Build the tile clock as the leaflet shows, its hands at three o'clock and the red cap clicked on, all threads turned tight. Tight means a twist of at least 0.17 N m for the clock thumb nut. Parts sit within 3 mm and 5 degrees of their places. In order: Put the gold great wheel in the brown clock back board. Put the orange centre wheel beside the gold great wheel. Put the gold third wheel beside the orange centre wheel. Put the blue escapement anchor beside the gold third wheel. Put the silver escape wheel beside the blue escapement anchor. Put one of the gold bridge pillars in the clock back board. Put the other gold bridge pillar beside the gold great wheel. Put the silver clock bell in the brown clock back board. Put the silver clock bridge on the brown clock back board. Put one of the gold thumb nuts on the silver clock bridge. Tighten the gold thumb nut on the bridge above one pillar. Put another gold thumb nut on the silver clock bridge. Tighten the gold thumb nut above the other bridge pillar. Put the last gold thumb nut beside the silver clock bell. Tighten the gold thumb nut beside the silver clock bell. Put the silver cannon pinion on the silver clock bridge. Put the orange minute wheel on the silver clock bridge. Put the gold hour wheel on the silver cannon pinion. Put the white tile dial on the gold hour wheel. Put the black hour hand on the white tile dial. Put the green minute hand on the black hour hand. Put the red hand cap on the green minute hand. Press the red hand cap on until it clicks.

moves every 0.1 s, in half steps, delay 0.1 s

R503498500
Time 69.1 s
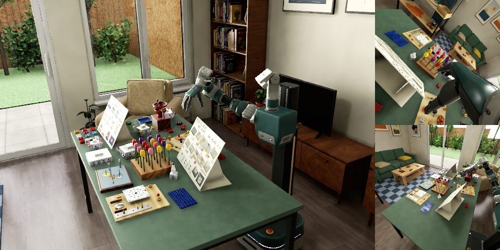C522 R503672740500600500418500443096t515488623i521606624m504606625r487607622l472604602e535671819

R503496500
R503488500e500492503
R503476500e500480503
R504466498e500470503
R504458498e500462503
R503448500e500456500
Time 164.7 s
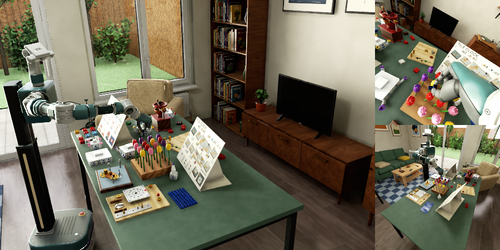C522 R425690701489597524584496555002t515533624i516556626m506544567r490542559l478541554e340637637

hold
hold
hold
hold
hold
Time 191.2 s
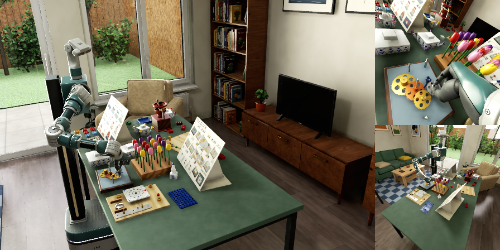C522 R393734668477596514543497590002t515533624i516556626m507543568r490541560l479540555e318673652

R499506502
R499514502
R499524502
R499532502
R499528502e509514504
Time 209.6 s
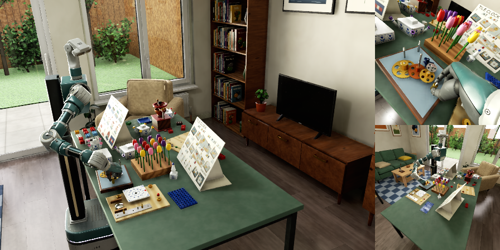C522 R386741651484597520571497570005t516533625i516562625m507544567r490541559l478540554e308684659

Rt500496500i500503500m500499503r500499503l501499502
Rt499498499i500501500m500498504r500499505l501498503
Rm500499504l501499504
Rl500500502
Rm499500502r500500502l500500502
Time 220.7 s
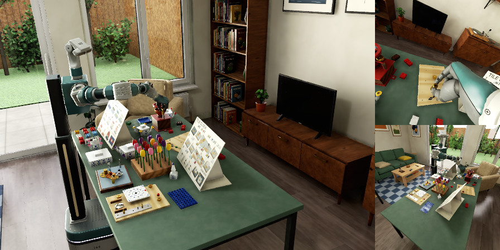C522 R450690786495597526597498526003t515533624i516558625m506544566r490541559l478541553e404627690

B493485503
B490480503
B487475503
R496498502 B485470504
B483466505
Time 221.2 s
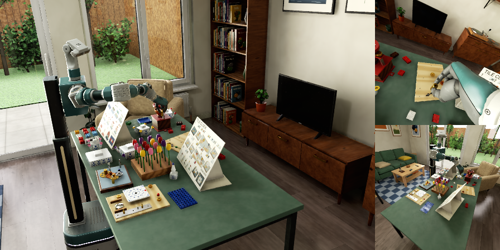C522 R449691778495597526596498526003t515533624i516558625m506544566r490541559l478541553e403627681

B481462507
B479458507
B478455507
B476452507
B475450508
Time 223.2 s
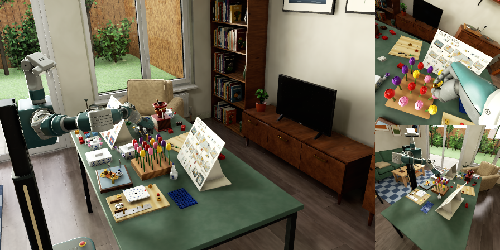C522 R434690682492597525593498537003t515533624i516558625m506544566r490541559l478541553e401627581

B486471504
B488476504
B490480503
B492485503
B495490502
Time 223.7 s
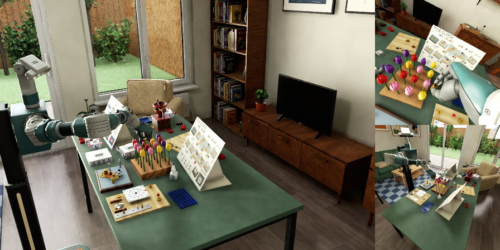C522 R434691668492597525592498539003t515533624i516558625m506544566r490541559l478541553e402627566

hold
hold
hold
hold
hold
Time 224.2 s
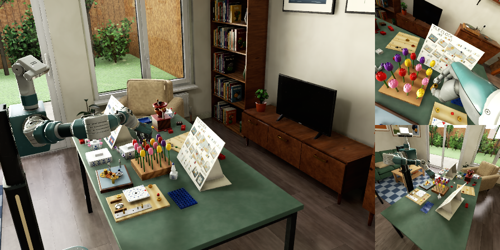C522 R433691666492597525592498539003t515533624i516558625m506544566r490541559l478541553e402627564

R496488499
R491476503500498500500
R473464511500494500500
R450460519500488500500
R422470528500480500500
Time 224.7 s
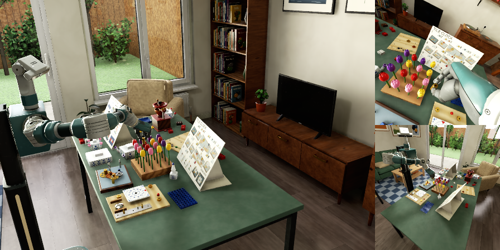C522 R431687666491596525591498541003t515533624i516558625m506544566r490541559l478541553e401626563

R400488535500474500500e501486516
R392498539500472500500e506486523
R389500540500472500500e508488527
R391498538500472500500e508490537
R391500538500472500500e509490543
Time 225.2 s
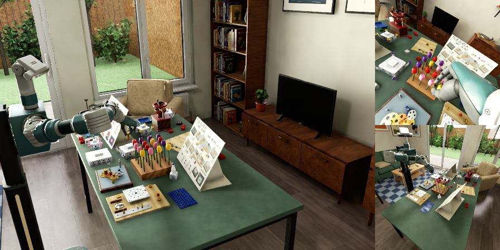C522 R408683675486597522580498559003t515533624i516558625m506544566r490541559l478541553e402622568

R391500538500472500500e509490550
R391506538500472500500e511492554
R400528535500474500500
R412552532502478501500
R439582521500486503500
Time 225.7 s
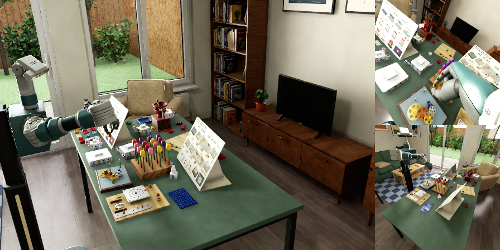C522 R380685685482597518564497577003t515534624i516558625m506544566r490541559l478541553e405620583

R466600510499492502500e520572538
R486610502e515582527
R493610500e512588514
R496600499e506582512
R497584500
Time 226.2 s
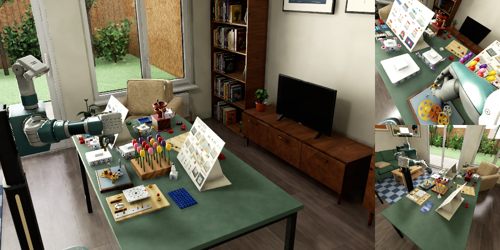C522 R372711688480597516558498582003t515534624i516558625m506544566r490541559l478541553e409638593

R497558500
R497538500e500530500
R499516502e500512500
R497504500e501500498
Re500500497
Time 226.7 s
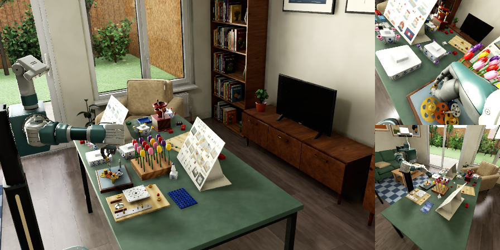C522 R372725688480597516558498581003t515534624i516558625m506544566r490541559l478541553e409650595

hold
hold
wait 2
R499498502
R498498503
R498500503
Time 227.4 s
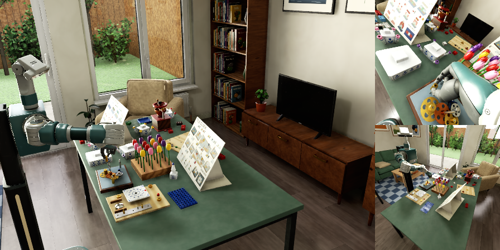C522 R372725688480597516558498581003t515534624i516558625m506544566r490541559l478541553e409650594

hold
hold
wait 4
R502504501502500501500
R507508500
R510514500
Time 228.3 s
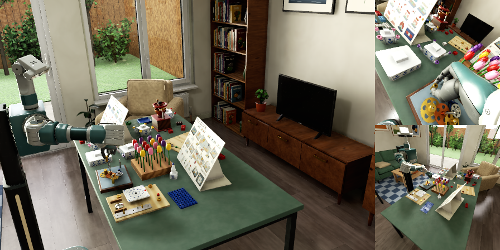C522 R373726688480596517558498582003t515534624i516558625m506544566r490541559l478541553e409651594

R510516500499500502500e500502497
R504516501e501500498
R500512500
R497508500
hold
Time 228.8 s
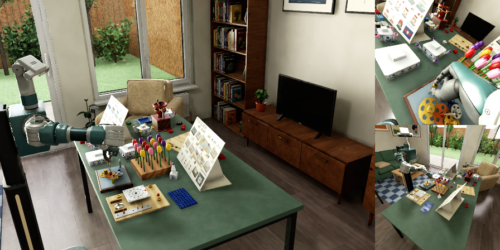C522 R375729688479596517558498582002t516534624i516559625m506544566r490541559l478541553e409651594

hold
hold
R496500499500500500500
R496494499
R498490499
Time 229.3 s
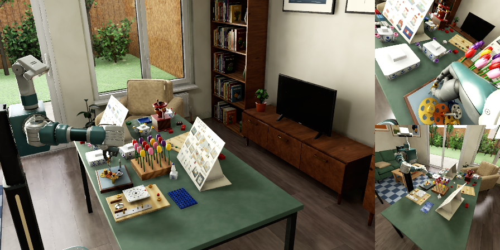C522 R375728688479596517558498582002t516534624i516559625m506544566r490541559l478541553e409652594

R497488500
R497490500
hold
hold
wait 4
R497506500
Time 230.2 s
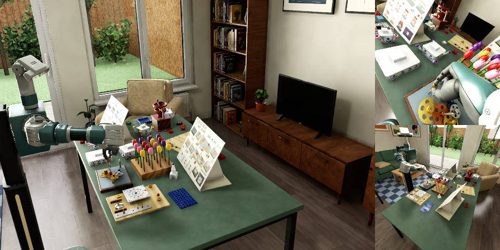C522 R375727688479596517558499582003t516534624i516559625m506544566r490541559l478541553e409650593

R497512500501500498500
R497514500
R498512499
hold
hold
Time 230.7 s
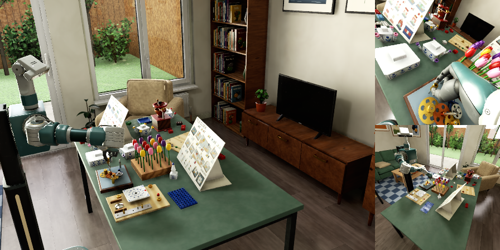C522 R375729688479596517558498582003t516534624i516559625m506544566r490541559l478541553e409653593

R498500503
hold
R497500500
R498506499
R497516500
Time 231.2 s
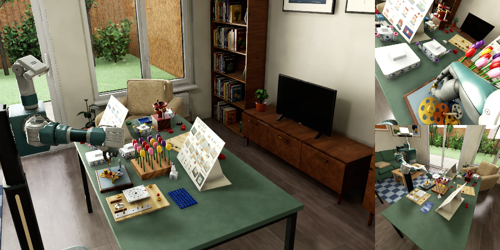C522 R375730688479596517558498582003t516534624i516559625m506544566r490541559l478541553e409653593

R497530500e498520503
R497542500e495528507
R499544502e496530502
R500538503e496530499
R499526502i500496499e497522498
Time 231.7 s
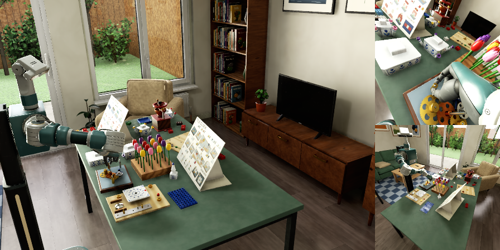C522 R375738688479596517558498582003t516533624i516558625m506544566r490541559l478541553e408659594

R499516502e498512499
R499506502e498506499
Re500502497
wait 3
R499498502t499505499i500498500
Rt500502500i500499500
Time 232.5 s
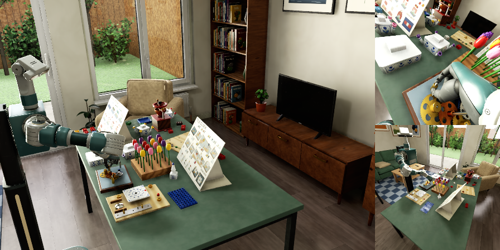C522 R375741688479596517558498582003t516532624i516557625m506544566r490541559l478541553e408662594

Rt500499500i500501500
Rt500499500
R497500500t500499500i500502500
Rt500498500i500503500
Ri499503500
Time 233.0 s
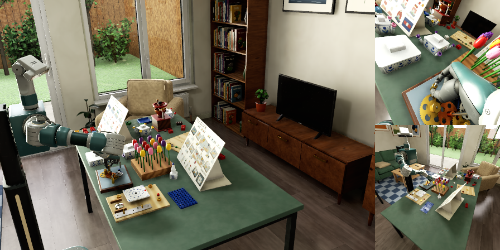C522 R375741688479596517558498582006t516530625i516558625m506544566r490541559l478541553e408662594

hold
Ri499503500m500500502r500500502l500500502
Rt499500500i499503500m500501504l500500503
Ri500503500l500498505
Rm500501503r500500502l501498503
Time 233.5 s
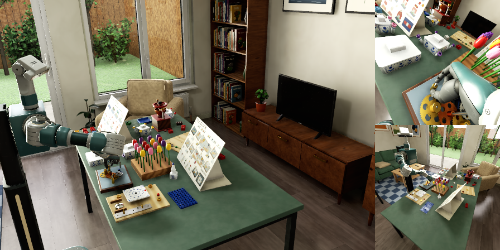C522 R375741688479596517558498582010t516529625i515563625m506544569r490541561l478541556e408662594

Rm500500502l501499503
Rm500500502r500500502
Rm500500502r500500502
R497498500r500500502
R497490500
R499480502m500499501r500499501
R499466502r500499501e506470499
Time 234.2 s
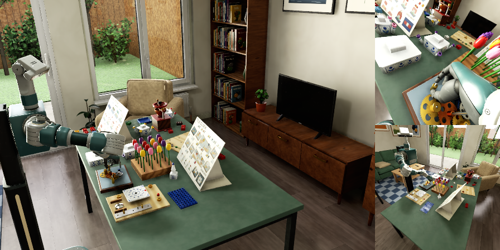C522 R375741688479596517558498582011t515528625i515565625m506545573r490541565l479539559e408662594

R500456500m500499501r500499501e507460497
R498460499
R497472500
R497486500
hold
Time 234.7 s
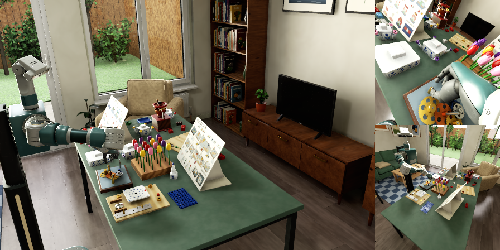C522 R375732688479596517558498581011t515528625i515565625m507543574r490540566l479539559e409655593

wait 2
Rt500499500i500502501m500500501
Rt499491501i500512502m499501510
Rt499476502i501525502m498514535
Rt500467500i504532499m498542547
Rt501470497i507526497m500554537
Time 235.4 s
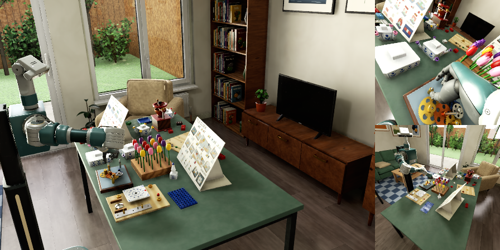C522 R375731688479596517558498582028t514518626i516578628m505545590r490540566l479539559e409654593

Rt501482496i507516497m502545515
Rm502526501
Rt500497499
Rm500504499
hold
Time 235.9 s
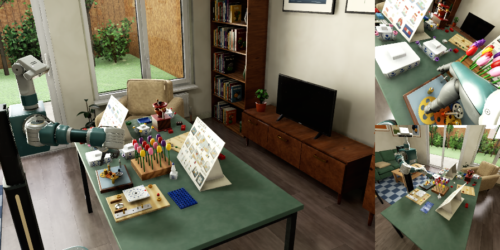C522 R375731688479596517558498582096t515488623i524605625m506605625r490540566l479539559e409654593

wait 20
R499488502
R499480502
R499482502e499510484
Re493546471
Re488568465
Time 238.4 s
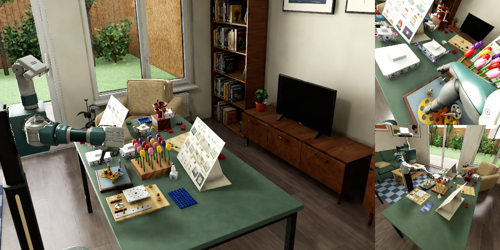C522 R375728688479596517558498582096t515488623i524605625m506606625r490540566l479539559e409654592

R497500500e485568470
Re482566473
R496500502501500498500e479564474
Re476566476
R499498502e473566476
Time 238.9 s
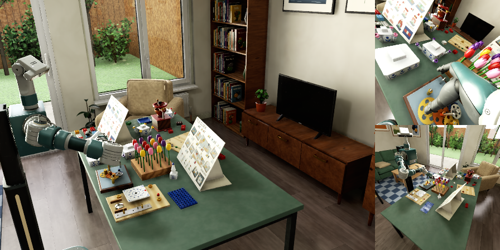C522 R375728688479596517558498582096t515488623i524605625m506606625r490540566l479539559e405671585

R500494500t500507502i500497501m500497500e473558479
R502468494501496498500t500513502i500491501m500491500e489516480
R502444487501490498500t500515501i500489500m500488500
R508444474500478497500t500511500i500490499m500488500
R513464460500468497500t500509499i500491499m500488500
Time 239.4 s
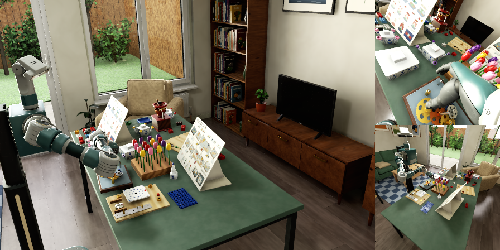C522 R375722686480596517555497584081t515500625i523595626m506598625r490540566l479539559e401678580

R516482453501464496500t500501500i500499500m500498500
R516492453501462496500t500506500i500496500m500496500r500500498l500500498
R515498454499462494500t500502500i500496500m500496500r500500501l500500501
R516500455499462494500t500503500i500498500m500498500r499500500l500500501
R515500454501464496500i500498500m500499500r500500501
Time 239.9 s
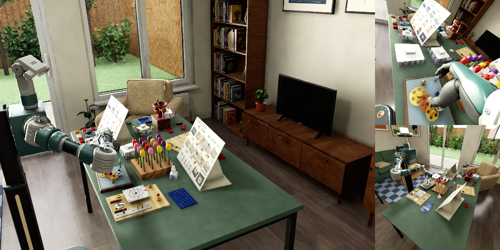C522 R379718674479597510526496596062t515509625i523586625m506587625r490540565l479539559e402666566

R516500453501464496500t500502500i500498500m500499500
R516500453500462493500t500505500i500496500m500497500r500501498l500500498
R516500453500462493500t500499500i500499500m500499500r500500501l501500500
R515500454501462496500i500501500r500500501
R515500454501462496500l500500501
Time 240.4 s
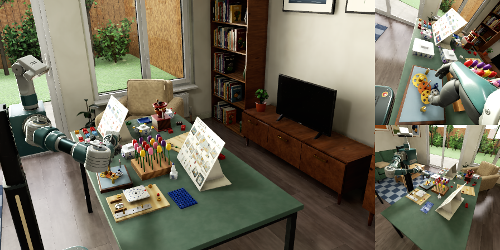C522 R384718662481598503493496600056t515512625i523583625m506584625r490540565l479539559e399660556

R515500454501462496500
R514500451501462496500e489494480
R514500451502462494500e489494480
R513500453502462494500e491494484
R513500453502462497500
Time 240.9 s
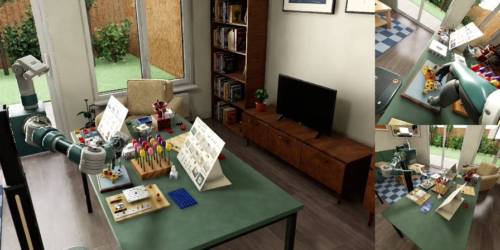C522 R389718649485599499460495591060t515509625i523584625m506585625r490540566l479539560e396658550

R516500453502462497500
R516500453502462497500
R516500453502462494500
R514500451503462495500
R514500451502462497500
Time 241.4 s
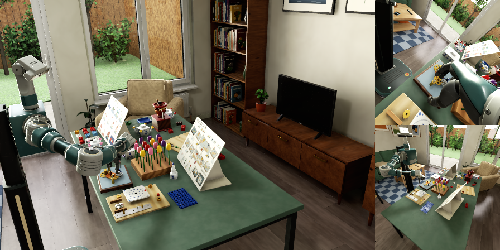C522 R393718636489599497431495573060t515509625i523584625m506585625r490540566l479539560e394658547

R514500451502462497500
R516500453502462497500
R514500451502462497500
R514500451502462497500e497490493
R514500451504462498500
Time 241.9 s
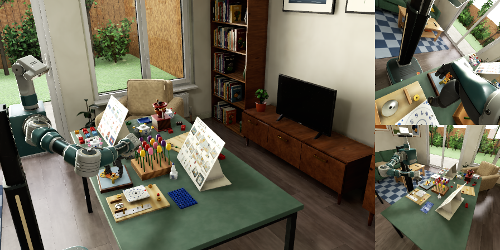C522 R398718623493600497411495545060t515509625i523584625m506585625r490540566l479539560e392657545

R516498453504462498500
R514498451502464497500
R516502453503464495500
R513516453503462495500
R512532455502464497500
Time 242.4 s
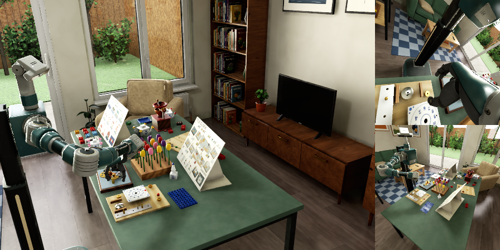C522 R402718610496600499401496513060t515509625i523584625m506585625r490540566l479539560e391656543

R508554467501474498500
R505566479501484498500
R500556493
R498534499
R497514500
